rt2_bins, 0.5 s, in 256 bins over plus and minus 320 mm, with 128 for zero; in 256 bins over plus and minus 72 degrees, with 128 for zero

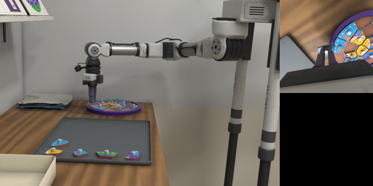R 748 -276 812, 0 0 -100, -40 -92 0, 12. Base. Camera 730 1363 1184, -12 -97 -20, -99 11 4

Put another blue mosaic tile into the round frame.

0 125 79 126 128 127 127 255 128 128 128
